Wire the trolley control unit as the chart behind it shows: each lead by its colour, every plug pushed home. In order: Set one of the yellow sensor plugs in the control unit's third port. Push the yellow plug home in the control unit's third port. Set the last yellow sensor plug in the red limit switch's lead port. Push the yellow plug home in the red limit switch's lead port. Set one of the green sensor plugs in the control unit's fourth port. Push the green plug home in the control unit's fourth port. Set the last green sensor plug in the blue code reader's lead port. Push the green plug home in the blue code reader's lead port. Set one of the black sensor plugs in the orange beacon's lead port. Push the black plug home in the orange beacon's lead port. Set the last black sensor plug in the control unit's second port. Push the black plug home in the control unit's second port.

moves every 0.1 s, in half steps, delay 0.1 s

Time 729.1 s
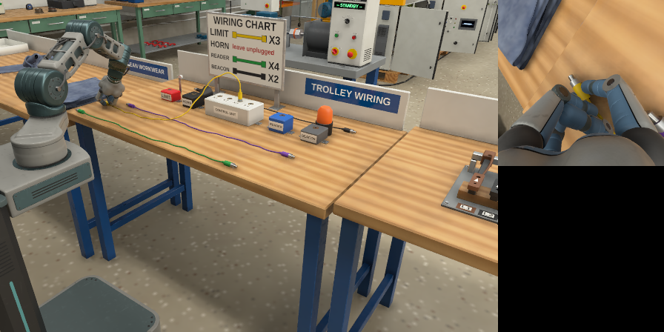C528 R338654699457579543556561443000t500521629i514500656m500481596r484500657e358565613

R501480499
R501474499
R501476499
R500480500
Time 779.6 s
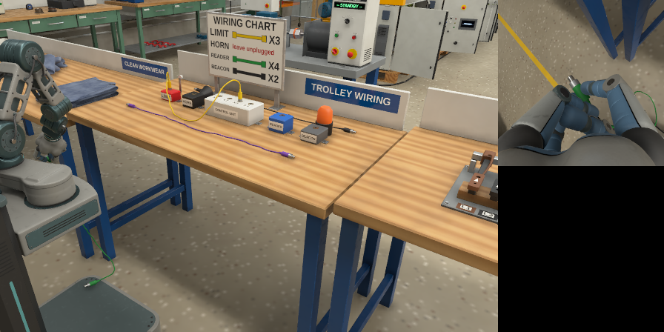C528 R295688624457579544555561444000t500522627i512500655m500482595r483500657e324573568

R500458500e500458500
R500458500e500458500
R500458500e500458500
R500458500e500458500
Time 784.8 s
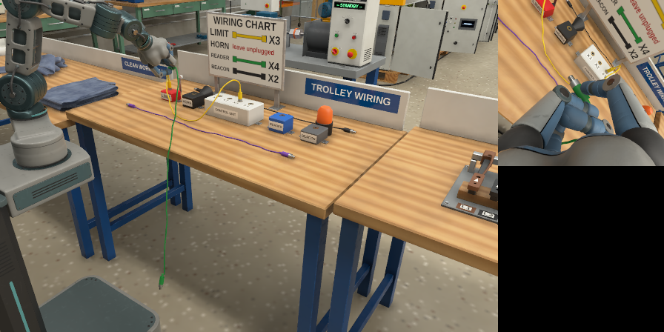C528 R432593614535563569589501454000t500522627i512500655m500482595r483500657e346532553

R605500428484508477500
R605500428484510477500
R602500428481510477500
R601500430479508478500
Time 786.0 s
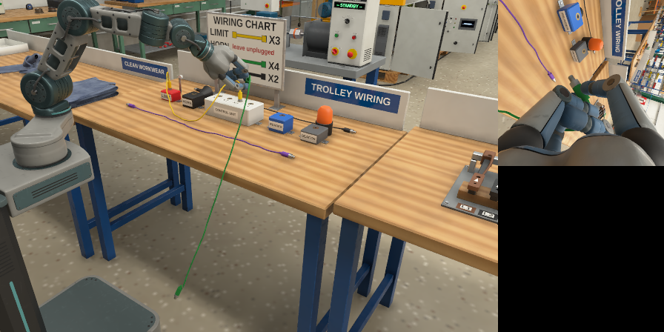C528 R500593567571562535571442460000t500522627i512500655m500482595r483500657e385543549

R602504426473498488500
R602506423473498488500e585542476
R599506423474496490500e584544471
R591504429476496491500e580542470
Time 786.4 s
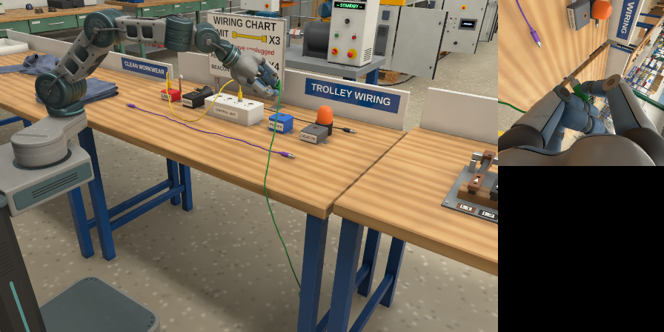C528 R522594550575561523566429474000t500522627i512500655m500482595r483500657e403550545

R583504435477496492500
R561504453481496494500
R541502467488498495500
R521500487
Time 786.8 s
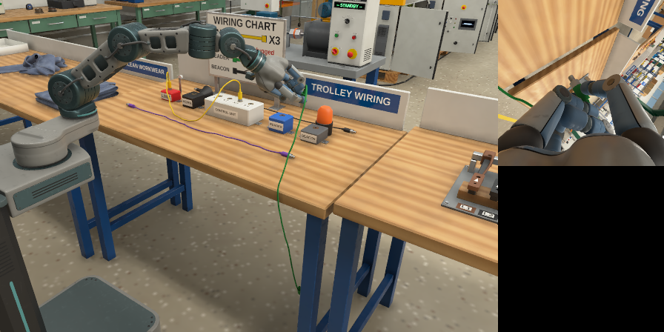C528 R539595536578561516563423488000t500522627i512500655m500482595r483500657e419558538

R507498498499500499500
hold
hold
hold
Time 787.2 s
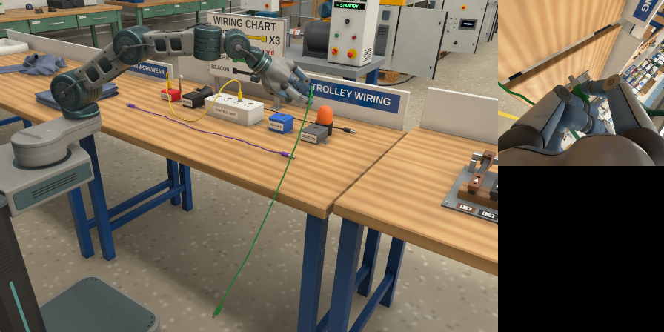C528 R542595534578560515562422490000t500522627i512500655m500482595r483500657e422559537

hold
hold
hold
hold
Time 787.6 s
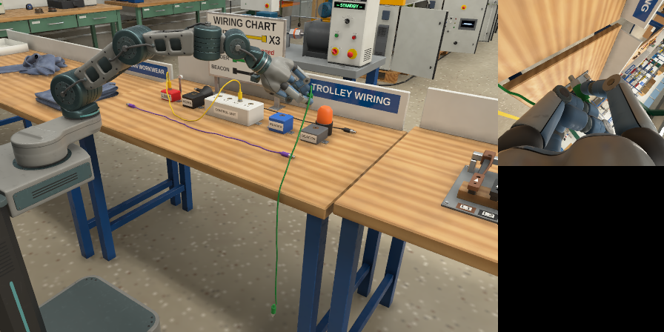C528 R542595535578560515562422490000t500522627i512500655m500482595r483500657e422559537

hold
hold
hold
hold
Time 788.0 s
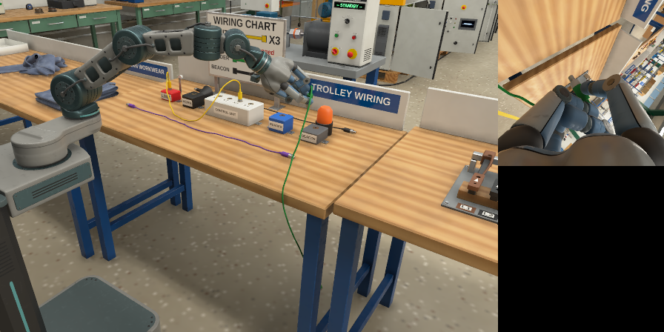C528 R542595535578560515562422490000t500522627i512500655m500482595r483500657e422559537

hold
hold
hold
hold
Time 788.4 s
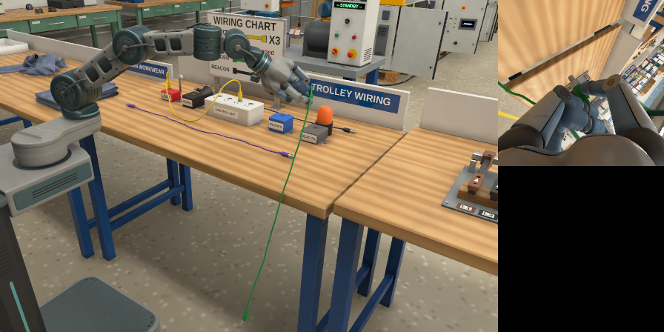C528 R542595535578560515562422490000t500522627i512500655m500482595r483500657e422559537

hold
hold
hold
hold
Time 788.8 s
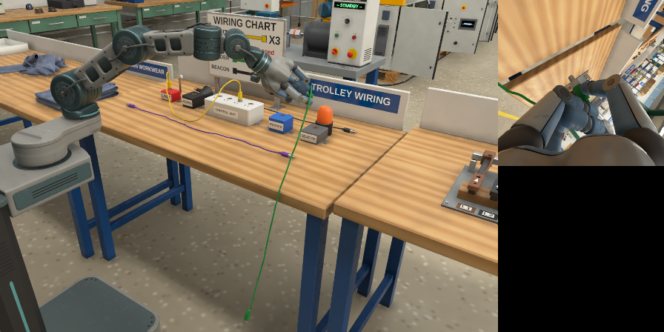C528 R542595535578560515562422490000t500522627i512500655m500482595r483500657e422559537

hold
hold
hold
hold
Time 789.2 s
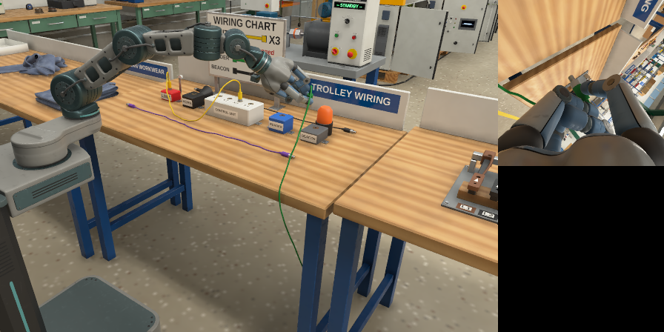C528 R542595535578560515562422490000t500522627i512500655m500482595r483500657e422559537

hold
hold
hold
hold
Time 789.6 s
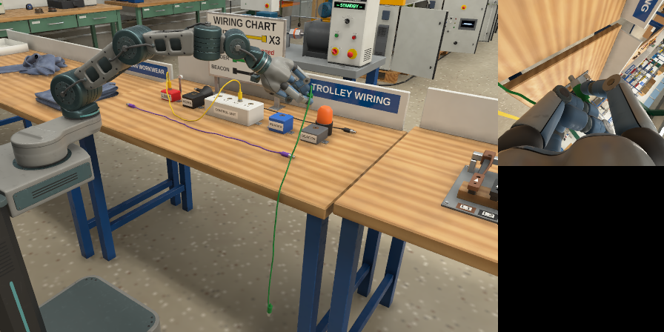C528 R542595535578560515562422490000t500522627i512500655m500482595r483500657e422559537

hold
hold
hold
hold
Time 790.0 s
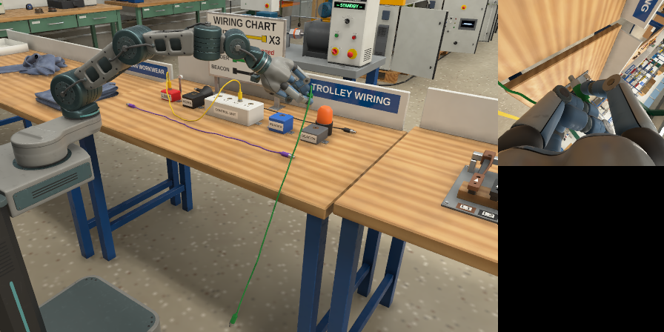C528 R542595535578560515562422490000t500522627i512500655m500482595r483500657e422559537

hold
hold
hold
hold
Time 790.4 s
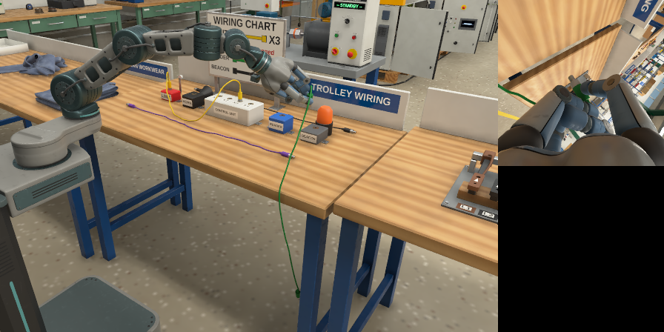C528 R542595535578560515562422490000t500522627i512500655m500482595r483500657e422559537

hold
hold
hold
hold
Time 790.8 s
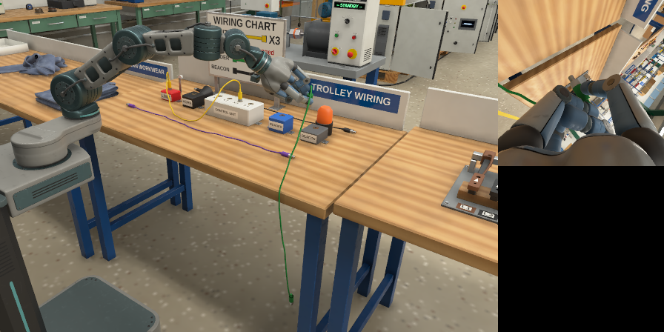C528 R542595535578560515562422490000t500522627i512500655m500482595r483500657e422559537

hold
hold
hold
hold
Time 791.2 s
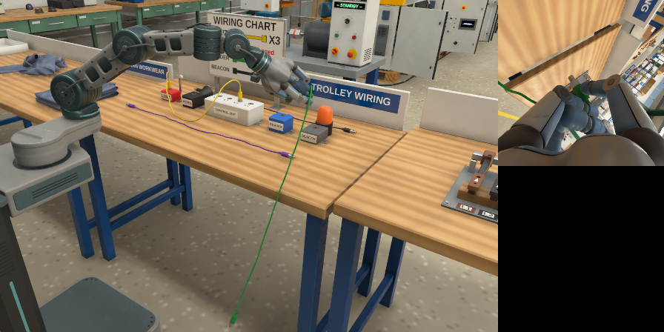C528 R542595535578560515562422490000t500522627i512500655m500482595r483500657e422559537

hold
hold
hold
hold
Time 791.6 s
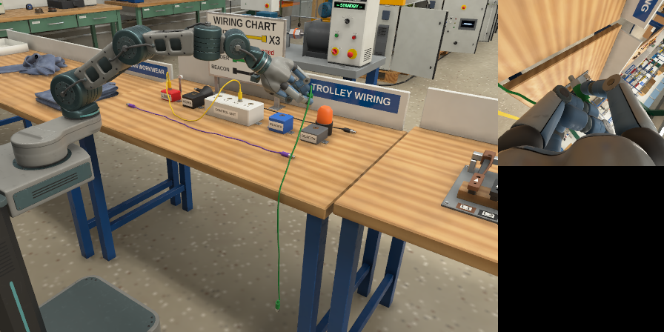C528 R542595535578560515562422490000t500522627i512500655m500482595r483500657e422559537

hold
hold
hold
hold
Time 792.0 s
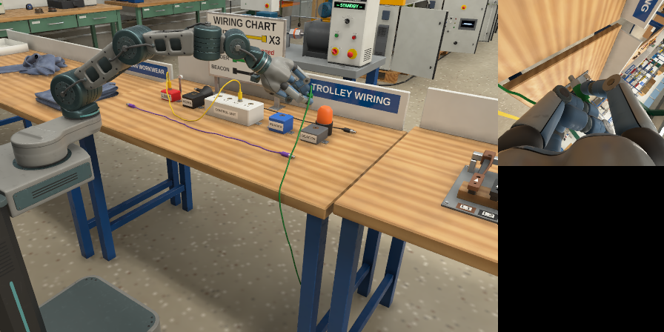C528 R542595535578560515562422490000t500522627i512500655m500482595r483500657e422559537

hold
hold
hold
hold
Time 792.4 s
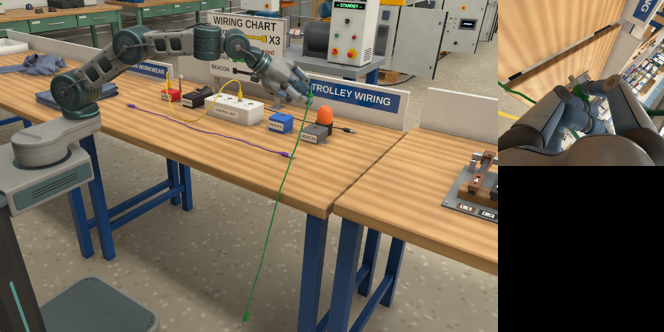C528 R542595535578560515562422490000t500522627i512500655m500482595r483500657e422559537

hold
hold
hold
hold
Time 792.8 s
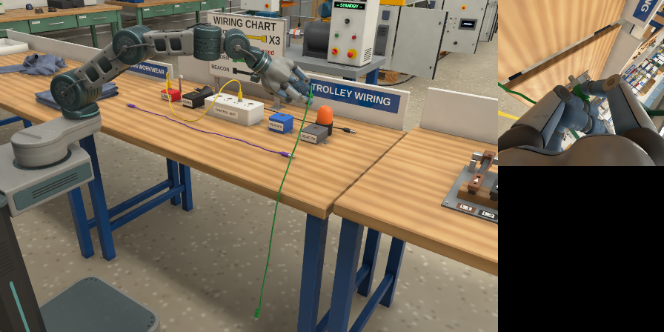C528 R542595535578560515562422490000t500522627i512500655m500482595r483500657e422559537

hold
hold
hold
hold
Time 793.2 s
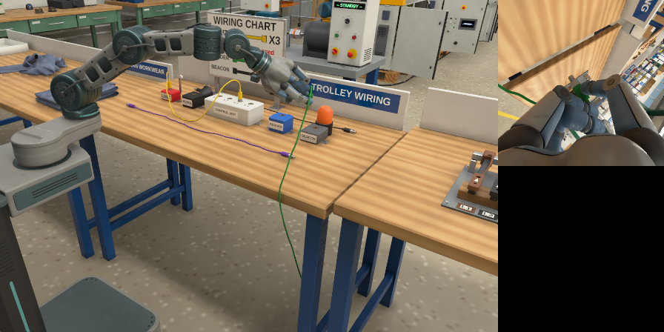C528 R542595535578560515562422490000t500522627i512500655m500482595r483500657e422559537

hold
hold
hold
hold
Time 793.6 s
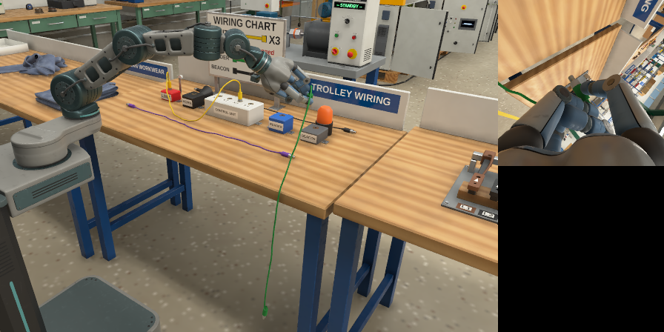C528 R542595535578560515562422490000t500522627i512500655m500482595r483500657e422559537

hold
hold
hold
hold
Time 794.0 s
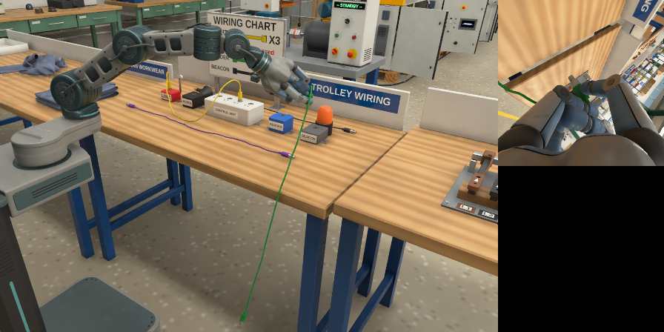C528 R542595535578560515562422490000t500522627i512500655m500482595r483500657e422559537

hold
hold
hold
hold
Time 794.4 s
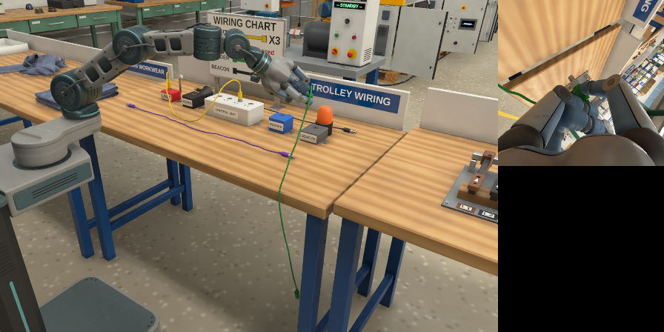C528 R542595535578560515562422490000t500522627i512500655m500482595r483500657e422559537

hold
hold
hold
hold
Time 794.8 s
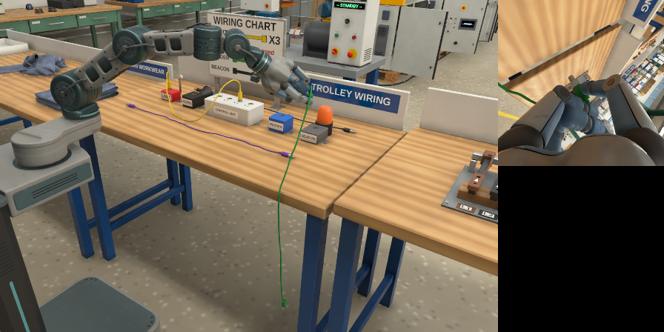C528 R542595535578560515562422490000t500522627i512500655m500482595r483500657e422559537

hold
hold
hold
hold
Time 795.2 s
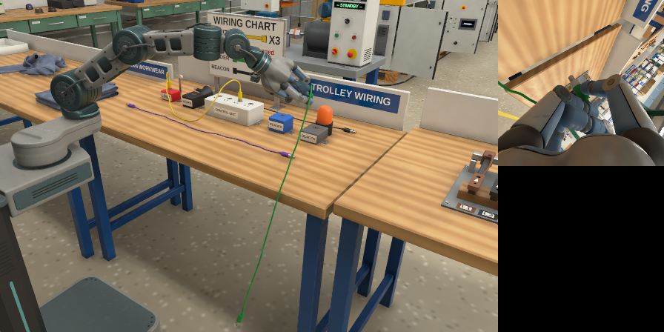C528 R542595535578560515562422490000t500522627i512500655m500482595r483500657e422559537

hold
hold
hold
hold
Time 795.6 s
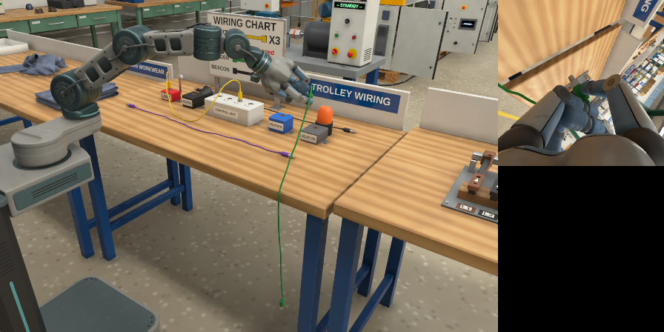C528 R542595535578560515562422490000t500522627i512500655m500482595r483500657e422559537

hold
hold
hold
hold
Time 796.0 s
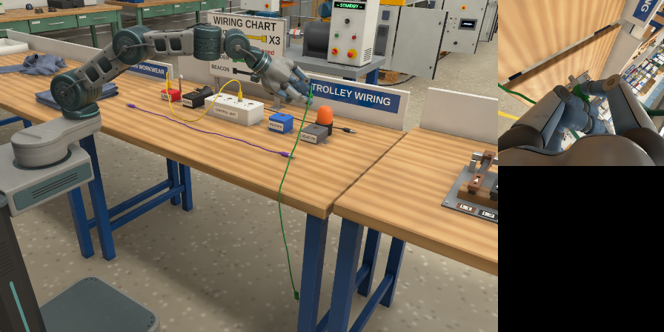C528 R542595535578560515562422490000t500522627i512500655m500482595r483500657e422559537

hold
hold
hold
hold
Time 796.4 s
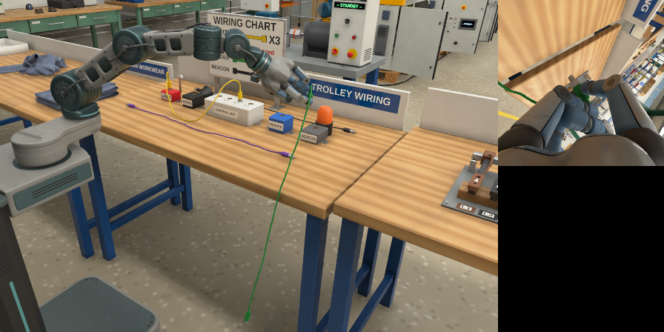C528 R542595535578560515562422490000t500522627i512500655m500482595r483500657e422559537

hold
hold
hold
hold
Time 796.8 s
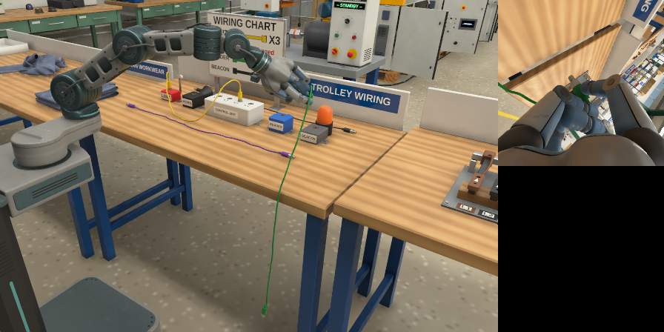C528 R542595535578560515562422490000t500522627i512500655m500482595r483500657e422559537

hold
hold
hold
R501502517499496499500
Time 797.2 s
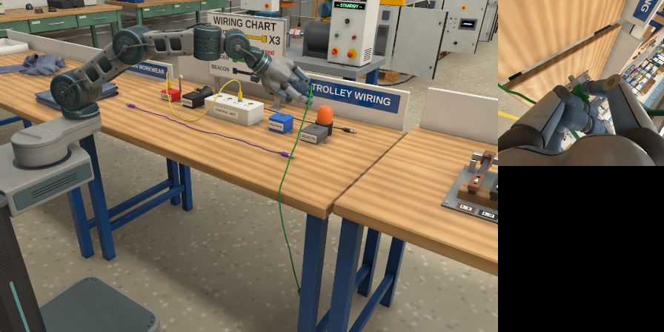C528 R542595535578560515562422490000t500522627i512500655m500482595r483500657e422559537

R501506540497492500500
R501512569496486499500
R502514589496482499500
R499516600496480499500
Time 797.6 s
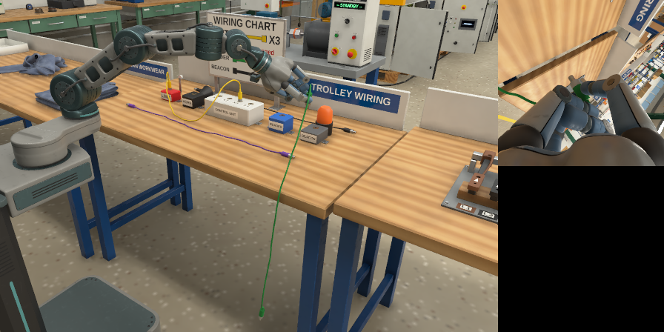C528 R542596543578560518562422495000t500522627i512500655m500482595r483500657e422560540

R495516605494480497500e500512538
R490518605494480497500e500516538
R485518604494480497500
R481516603496480499500
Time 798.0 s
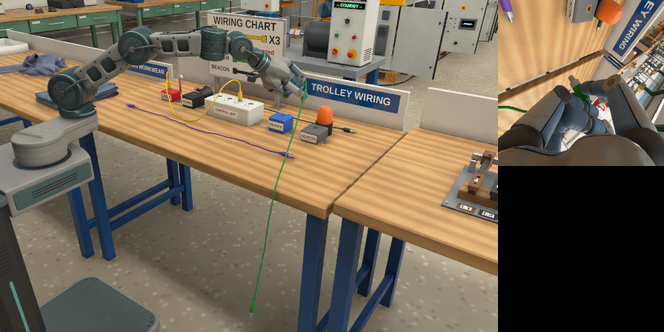C528 R541600565575560527561421508000t500522627i512500655m500482595r483500657e422562548

R474518601496480499500
R468518602496482499500
R463518599496484499500
R455516595496484499500
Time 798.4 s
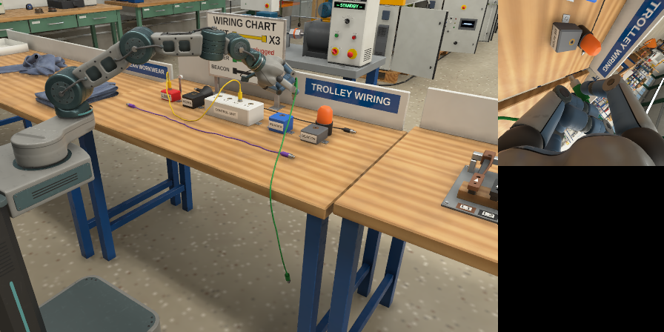C528 R536604587571560536558421519000t500522627i512500655m500482595r483500657e419563556

R448514591497486497500e463504540
R447512590497488497500
R442512591496488499500
R441512587496488499500
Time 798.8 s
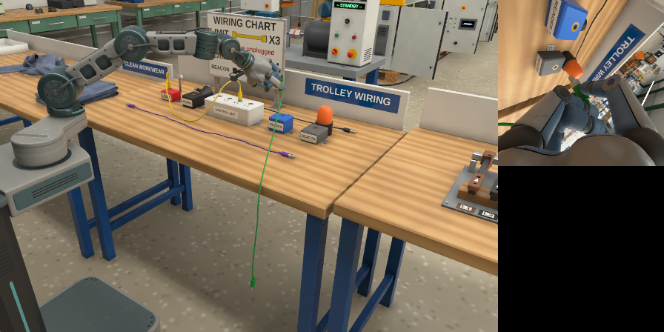C528 R525607607568560542554420526000t500522627i512500655m500482595r483500657e412563565

R439512586497488497500
R441516587496488499500
R442520588497488500500
R447526587496484499500e474512533
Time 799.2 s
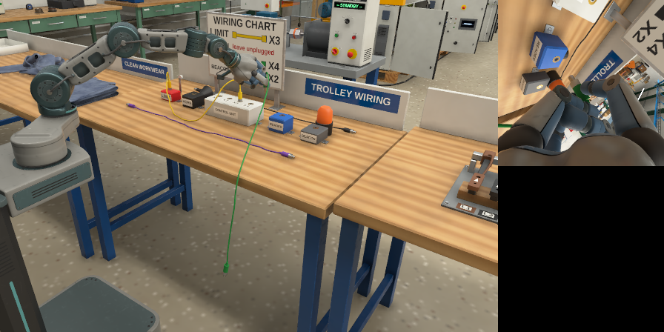C528 R513610626565560546550420533000t500522627i512500655m500482595r483500657e403562573

R451534585497482497500
R464546573497482497500
R477552557497482497500
R487546537497486497500
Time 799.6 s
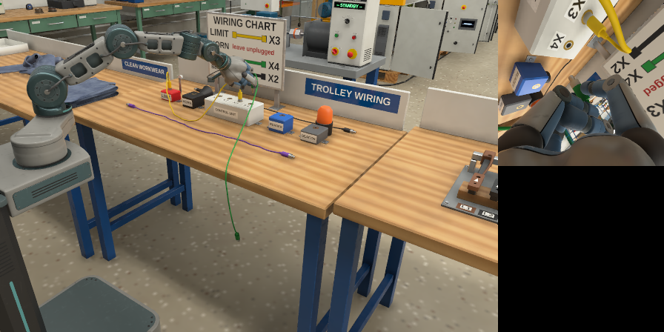C528 R502618644560561552545421541000t500522627i512500655m500482595r483500657e400565579

R492532523499490499500
R498514511
R501504501
hold
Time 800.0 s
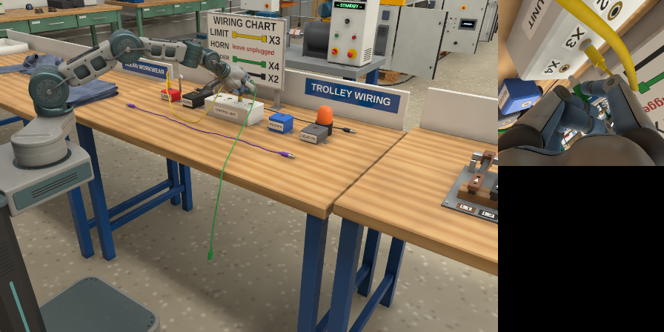C528 R500625650557561556541421546000t500522627i512500655m500482595r483500657e402569581

hold
hold
hold
hold
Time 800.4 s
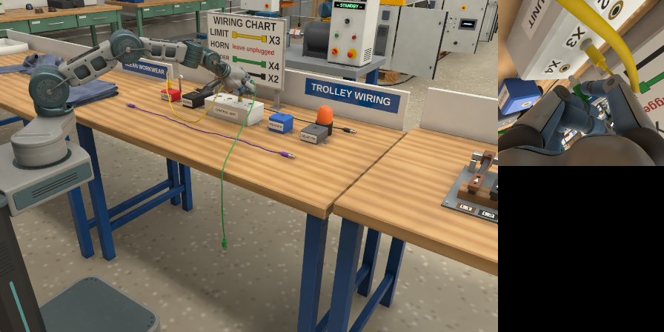C528 R500625650557561556541421545000t500522627i512500655m500482595r483500657e402569581

hold
hold
hold
hold
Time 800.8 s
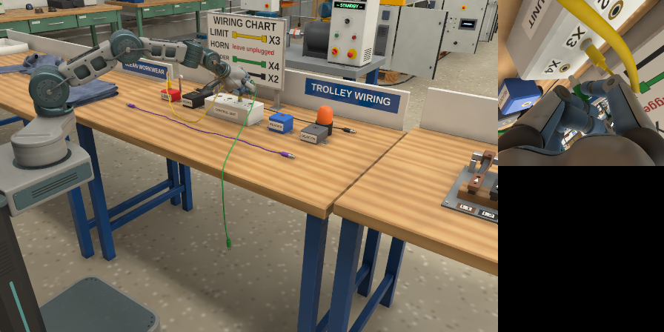C528 R500625650557561556541421545000t500522627i512500655m500482595r483500657e402569581

hold
hold
hold
R500508500499502499500
